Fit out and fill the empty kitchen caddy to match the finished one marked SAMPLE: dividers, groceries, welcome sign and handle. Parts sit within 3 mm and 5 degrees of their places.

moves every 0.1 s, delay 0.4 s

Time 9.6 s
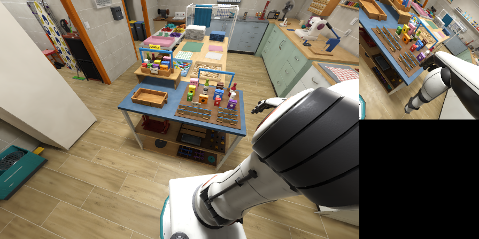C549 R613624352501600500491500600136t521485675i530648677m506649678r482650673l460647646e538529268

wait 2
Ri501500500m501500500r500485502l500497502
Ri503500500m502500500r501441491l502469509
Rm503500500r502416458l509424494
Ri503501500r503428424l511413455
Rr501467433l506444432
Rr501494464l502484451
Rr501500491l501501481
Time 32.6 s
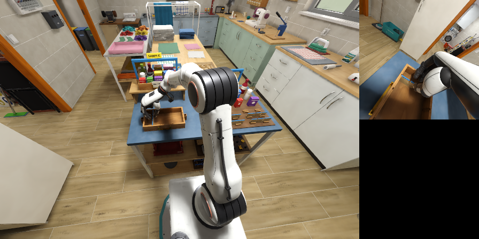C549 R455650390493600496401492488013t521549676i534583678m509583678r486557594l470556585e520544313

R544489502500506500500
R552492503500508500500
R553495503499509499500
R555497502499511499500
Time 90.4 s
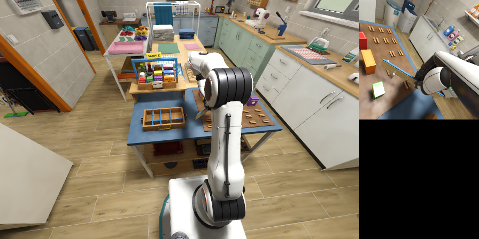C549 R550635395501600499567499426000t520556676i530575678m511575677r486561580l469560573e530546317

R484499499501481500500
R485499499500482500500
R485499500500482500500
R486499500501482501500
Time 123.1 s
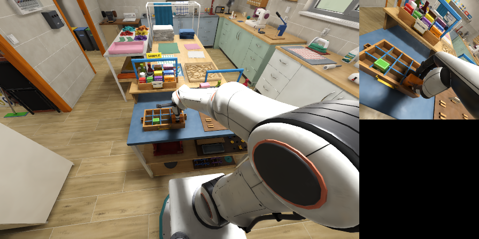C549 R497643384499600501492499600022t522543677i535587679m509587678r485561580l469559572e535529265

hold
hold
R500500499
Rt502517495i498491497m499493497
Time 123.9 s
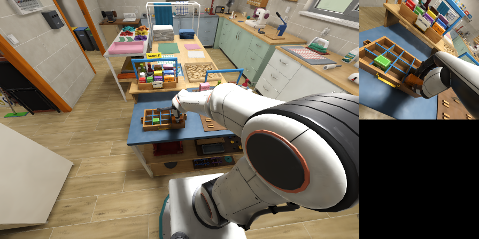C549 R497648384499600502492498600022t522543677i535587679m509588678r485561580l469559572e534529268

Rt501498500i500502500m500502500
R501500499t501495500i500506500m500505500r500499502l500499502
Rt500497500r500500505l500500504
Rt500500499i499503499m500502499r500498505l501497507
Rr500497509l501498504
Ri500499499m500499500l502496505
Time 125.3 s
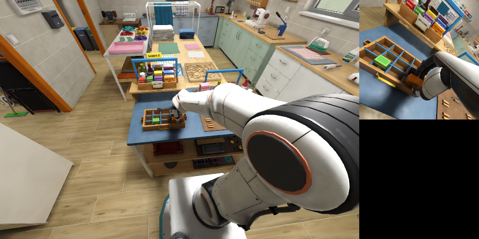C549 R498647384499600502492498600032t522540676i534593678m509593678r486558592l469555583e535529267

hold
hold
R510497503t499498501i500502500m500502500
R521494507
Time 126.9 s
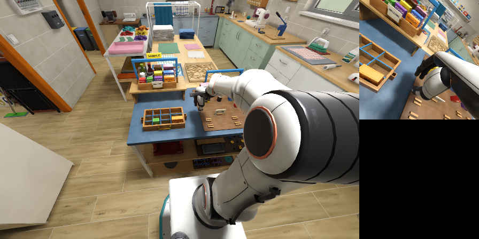C549 R537637398499600502489498599036t521538677i534595678m509595678r486557594l470555585e535529272

R548498518501499499500
R548498518501499499500
R549498518501499499500
R549497519501499499500
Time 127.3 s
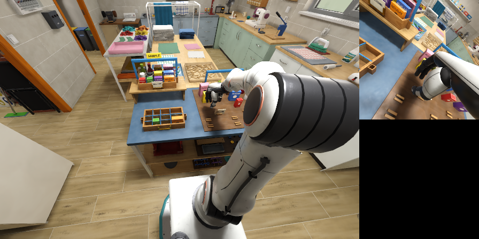C549 R558636406499600502486498599036t521538677i534595678m509595678r486557594l470555585e540531283

R547498518501499500500
R547498518
R549500518501499499500
R547501518
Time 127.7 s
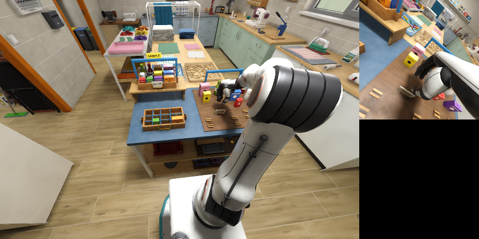C549 R579635414499600502484497599036t521538677i534595678m509595678r486557594l470555585e548535294

R545504517
R539506515
R528509510
R517510506
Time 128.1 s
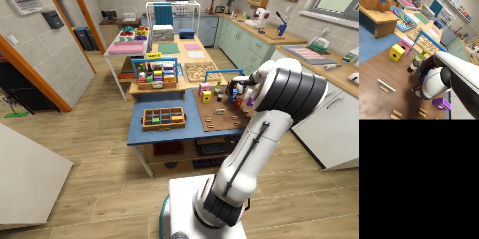C549 R600635422499600503482497598036t521538677i534595678m509595678r486557594l470555585e559542305

R506506502
R501501500501500499500
hold
hold
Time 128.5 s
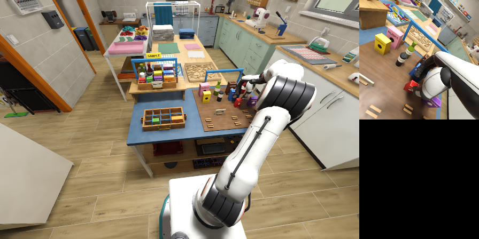C549 R617638428499600502482498598036t521538677i534595678m509595678r486557594l470555585e569552314

hold
hold
R498499498
R497499498
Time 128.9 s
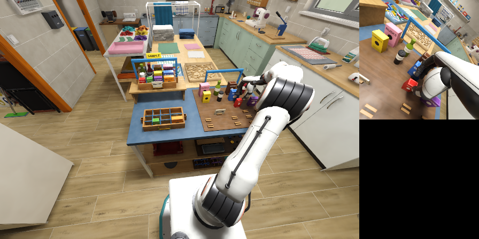C549 R619640429500600503482497598036t521538677i534595678m509595678r486557594l470555585e571553315

hold
hold
hold
R500504499
R500510498501500501500
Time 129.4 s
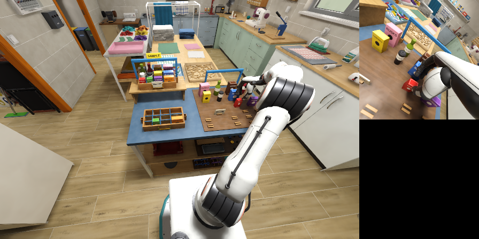C549 R619640429500600503482497598036t521538677i534595678m509595678r486557594l470555585e570553315

R500515498
R500515499502501500500
R499513499
R499510498501501500500
hold
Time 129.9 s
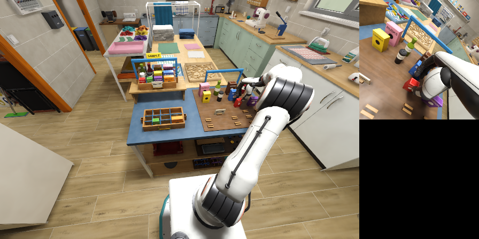C549 R619643429499600504482496598036t521538677i534595678m509595678r486557594l470555585e571553315

hold
hold
R499499499
Rt500505500i500497500m500497500
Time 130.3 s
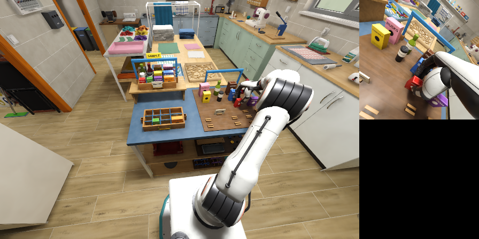C549 R619649429499600505483495598036t521538677i534595678m509595678r486557594l470555585e571554315

Rt500507500i500495500m500495500
Rt500507500i500495500m500495500
Rt500506500i500494500m500495500
Rt500501499i500494500m500499500
Rt501506498i500498499m500498499r500500499
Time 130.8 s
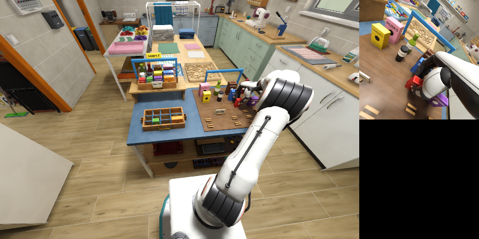C549 R619649429499600505483495598032t521540677i534593678m509594678r486557594l470555585e571554315

Rt501514496i499495498m500495498r500501496l501501497
Rt502522494i498493497m500492497r500500496l501501496
R499497498t502522493i498491497m499491496r500500496
R493491497t502521494i498490497m499490496r500500496l501501496
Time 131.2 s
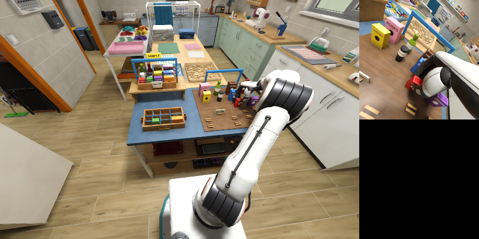C549 R619649429499600505483495598025t521542677i534588679m509590678r486557594l470555585e571554315

R484485494r500500496
R470482490t502520494i499489497r500501496l501501497
R459484486r500501496l500501497
R453485484500501500500
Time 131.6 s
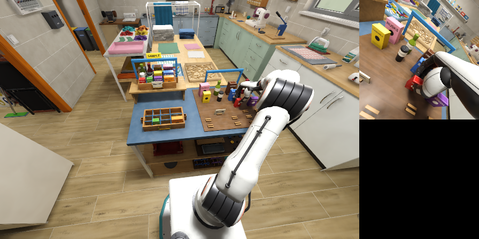C549 R618649429499600505483495598022t521546676i533590678m509590678r486557590l470556581e571554315

R450487483r500501496l500501497
R448487483
R447488483499500500500r499501497l500501497
R449488483
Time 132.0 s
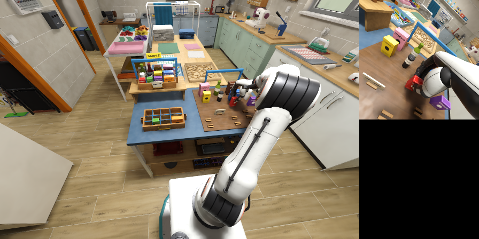C549 R605642425499600506484494598022t521546677i534589678m509590678r486558585l470558576e564546309

R448488482499501501500r499502498
R449489482
R448489482
R449489483499500500500
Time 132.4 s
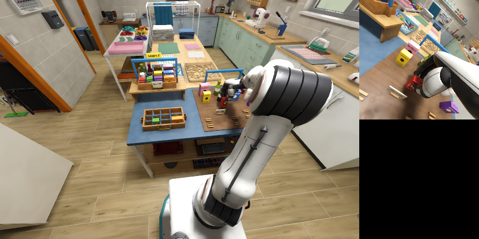C549 R582637418500600506485494599022t521546677i534589678m509590678r486558581l469559573e551537298

R449489483500501500500
R449489483500501501500
R448488483
R450488484499501501500
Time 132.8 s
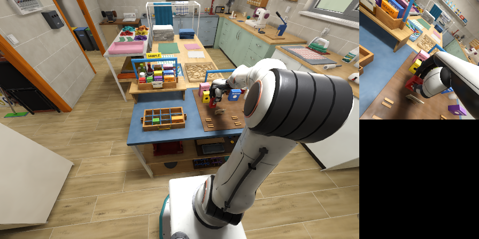C549 R560633411499600506486494599022t521546677i534589678m509590678r485560580l469559573e541532286

R449489483
R448489482
R449489483500501501500
R449489483
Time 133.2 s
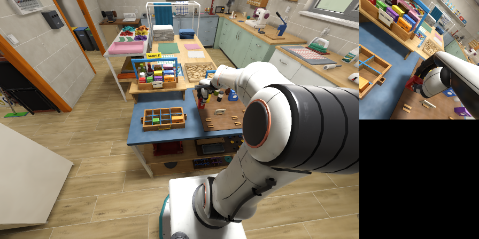C549 R537628405499600506488494599022t521546677i534589678m509590678r485560580l469559572e536529274

R448489483499501501500
R449489484
R449489484499501501500
R450489484
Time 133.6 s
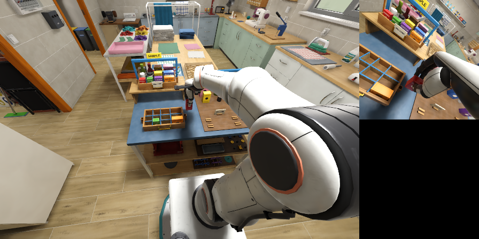C549 R514624398500600507490493599022t521546677i534589678m509590678r485560580l469559572e535529265

R448489483500501501500
R449490483
R450490483
R449493483499500501500
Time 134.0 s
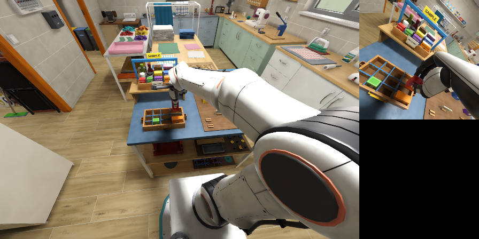C549 R492619391500600506492494599022t521546677i534589678m509590678r485560580l469559572e536529262

R450498484
R457509486499500501500
R465520488
R476532492500500501500
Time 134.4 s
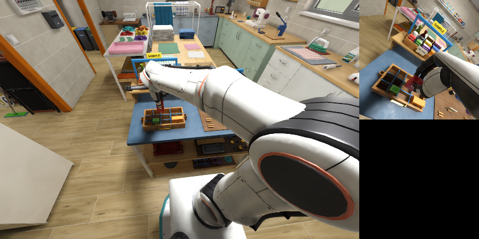C549 R469615384500600507493493599022t521546677i534589678m509590678r485560580l469559572e536529265

R486538495
R494535497
R499525499
R502512499500500501500
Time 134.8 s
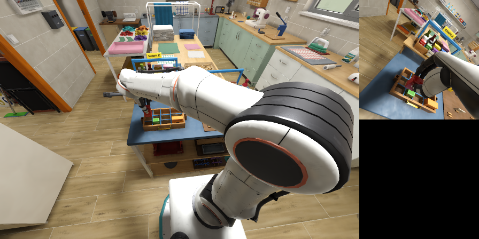C549 R451621379500600506493494600022t521546677i534589678m509590678r485560580l469559572e530529272

hold
hold
hold
hold
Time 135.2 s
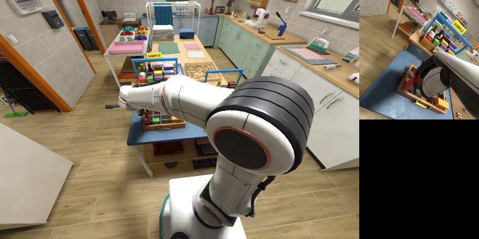C549 R448634378500600506493494600022t521546677i534589678m509590678r485560580l469559572e524530276

R502499500t501520494r500501499
R503499501
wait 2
R501505499500501500500
R501512499
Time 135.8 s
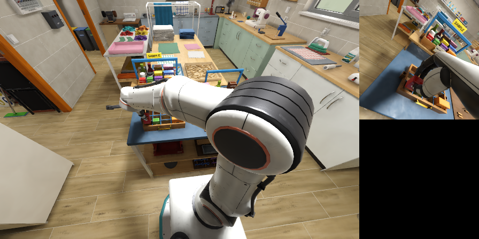C549 R448635378499600506494494600022t521546677i534589678m509590678r485560580l469559572e524530276

R501517500
R501516500
R501517500
R501516499
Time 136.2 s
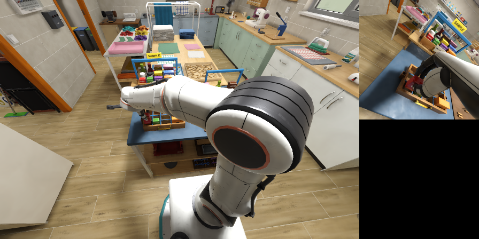C549 R449635378499600506494494600022t521546677i534589678m509590678r486561579l469559572e524530277

R501515499
R502513499
R502509500
R501504500
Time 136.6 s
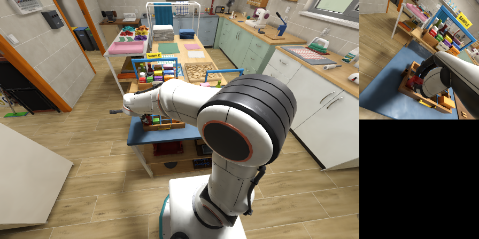C549 R449643379499600506494494600022t521546677i534589678m509590678r486561579l469559572e521531279

hold
hold
hold
Rt501510497i499495498m500495498
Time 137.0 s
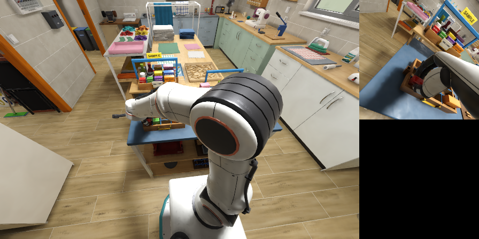C549 R449649379499600506494494600022t521546677i534589678m509590678r486561579l469559572e519532281

Rt501500500i500499500m500499500
Rt500499500i500501500m500501500
Rt500499500i500502500m500502500
Rt500499500i500502500m500503500
Rt500498500i500503500m500503500
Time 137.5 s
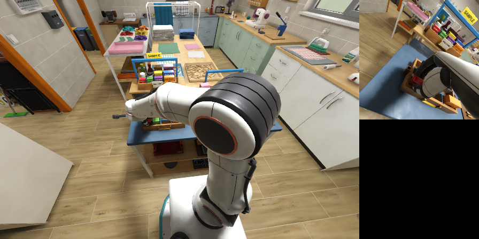C549 R449650379499600506494494600023t521545677i534589678m509590678r486561579l469559572e519532281

Rt500497500
Rt500497500i500501500m500501500r500499502l500499502
Rm500499500r501496504l500500504
Rr500498509l500499505
Rr500499506l501497508
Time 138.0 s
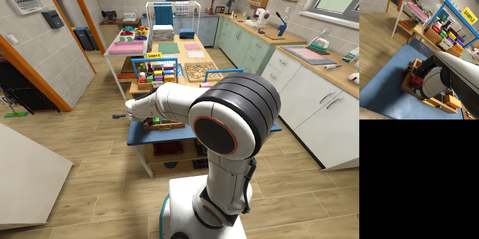C549 R449650379499600506494494600028t521543677i534592678m509593678r486561579l469559572e519532282

Rr500500504
R501496499r500500503l501499503
R501489499r500500503l501500503
R501483500r500500503
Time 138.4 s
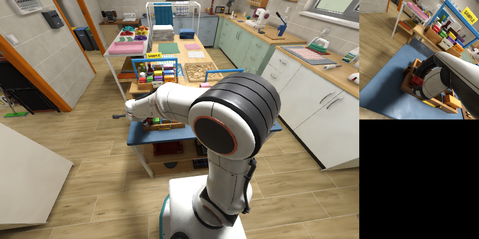C549 R449650379499600506494494600032t521540677i534593678m509593678r486557584l469559576e519532282

R501481500r500500503
R501486500r500500503l500499501
R501494499
hold
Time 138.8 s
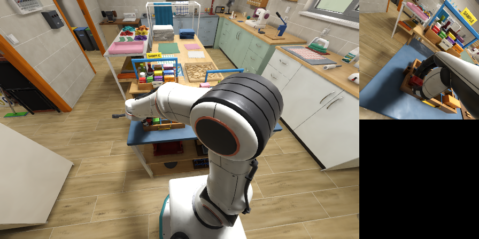C549 R449648378499600506494494600032t521540677i534593678m509593678r486558590l469556582e520532281

hold
hold
R511495503t501498500i500502500m500502500
R523491506
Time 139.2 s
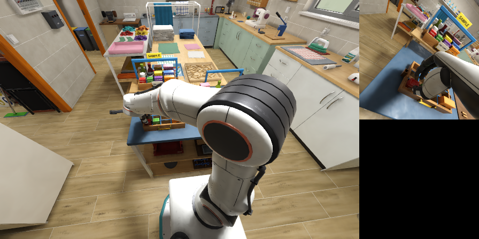C549 R449642378499600506494494600032t521540677i534593678m509593678r486557593l469555584e522531279

R536490509
R545493512
R550495514
R553496515500501500500
R555496515
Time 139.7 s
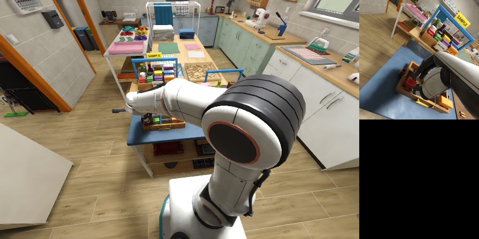C549 R453641380499600506494494600034t521538677i534594678m509594678r486558594l469555584e524530277

R554497514499501499500
R552497514
R552497514
R554497515
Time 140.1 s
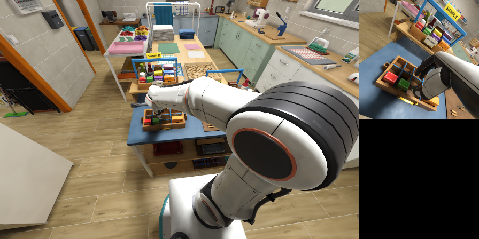C549 R473638385499600506494494600035t522538677i534595678m509595678r486558594l469555584e531529272

R554498515500501499500
R554497515
R554497514500501499500
R553498514
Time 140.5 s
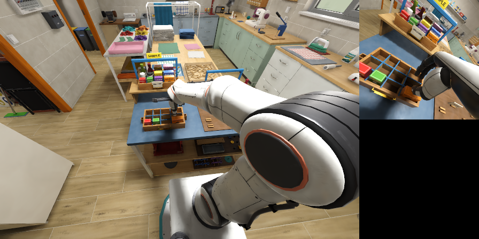C549 R496638391499600505495495600035t522538677i534595678m509595678r486558594l469555584e534529268

R553499515500501499500
R553498515
R553498514
R552498514
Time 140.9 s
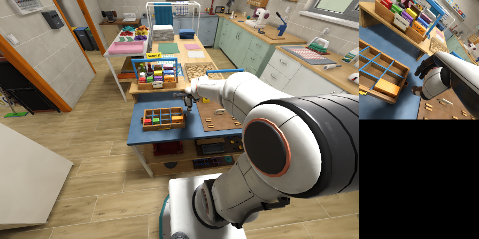C549 R519637397499600504496496600035t522538677i534595678m509595678r486558594l469555584e534529269

R552498514500501499500
R553498515
R553498515500501499500
R553498514
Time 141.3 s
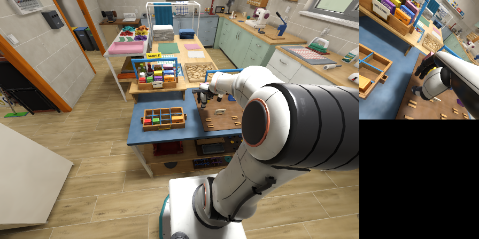C549 R542636404499600504497496600035t522538677i534595678m509595678r486558594l469555584e536530276

R552498514500501499500
R552498514
R553497515500501499500
R552497514
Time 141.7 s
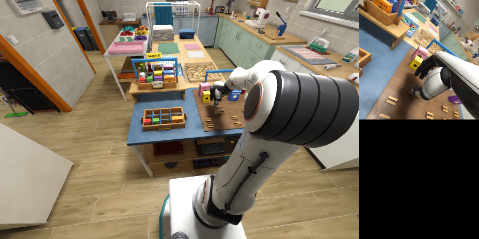C549 R565635410499600503497497600036t522538677i534595678m509595678r486558594l469555584e541531285

R552498514
R552498514500501499500
R551497514
R553497515501501499500
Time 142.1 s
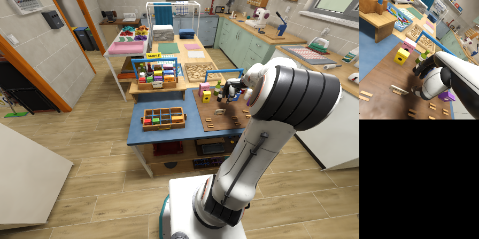C549 R588635416499600502498498600036t522538677i534595678m509595678r486558594l469555584e550536295

R552498514501501499500
R551500514
R550501514
R548504513501501499500
